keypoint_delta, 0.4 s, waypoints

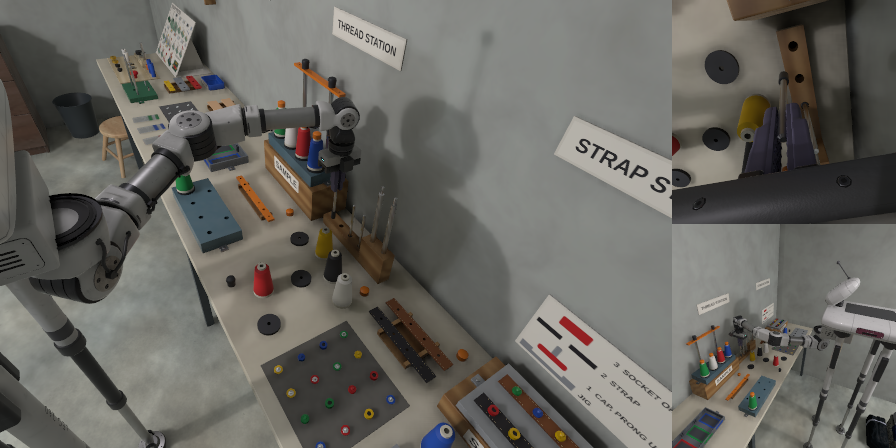R 51 642 881, -1 100 0, 84 1 54, 7. Base. Camera 830, 5 67 74, 100 -8 0

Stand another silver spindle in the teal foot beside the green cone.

R354486520505500502494500496 B500500500
